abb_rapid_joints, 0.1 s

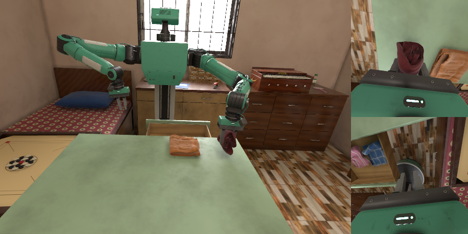R joints 110 58 -125 130 -90 62 -112, 432 -229 894, 1 15 -99, 1 -99 -15, 22. L joints 69 39 -66 67 74 -90 25, 726 334 856, 1 -7 -100, 0 -100 7, 41. Torso joints 603. Base. Camera 1516 68 1320, -92 2 -40, 0 100 4
T_ROB_R: MoveAbsJ [110.0,57.7,-124.6,130.2,-90.4,61.6,-111.7], vmax, fine, tool0;
T_ROB_R: g_MoveTo 21.6;
T_ROB_L: MoveAbsJ [69.0,38.7,-66.4,67.3,74.2,-90.3,25.0], vmax, fine, tool0;
T_ROB_L: g_MoveTo 40.5;
Set_torso [603.3];
Set_base [0.0,0.0,0.0];

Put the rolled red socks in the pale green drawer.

T_ROB_R: MoveAbsJ [110.0,57.7,-124.7,130.3,-90.4,61.6,-111.7], vmax, fine, tool0;
T_ROB_L: MoveAbsJ [68.3,40.1,-66.2,73.9,75.4,-92.2,24.7], vmax, fine, tool0;
T_ROB_L: g_MoveTo 40.4;
Set_base [-0.1,0.0,0.0];
